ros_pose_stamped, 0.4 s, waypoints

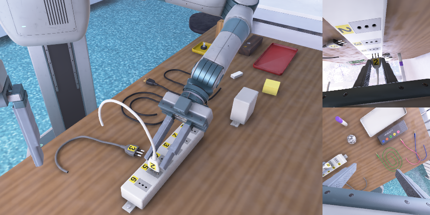R 738 -47 245, 0 0 -100, 0 -100 0, 128. L 649 242 73, 57 -67 -48, 76 65 -1, 33. Camera 1080 129 584, -76 21 -62, 26 97 1
right_pose: {position: {x: 0.7385, y: -0.0469, z: 0.2449}, orientation: {x: 1.000, y: 0.000, z: -0.001, w: 0.001}}
right_gripper: {position: 0.1280}
left_pose: {position: {x: 0.6492, y: 0.2421, z: 0.0726}, orientation: {x: 0.357, y: 0.781, z: -0.220, w: 0.463}}
left_gripper: {position: 0.0326}

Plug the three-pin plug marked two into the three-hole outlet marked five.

right_pose: {position: {x: 0.7382, y: -0.0467, z: 0.2451}, orientation: {x: 1.000, y: 0.000, z: -0.001, w: 0.001}}
left_pose: {position: {x: 0.6484, y: 0.2414, z: 0.0611}, orientation: {x: 0.357, y: 0.782, z: -0.220, w: 0.461}}
left_gripper: {position: 0.0227}
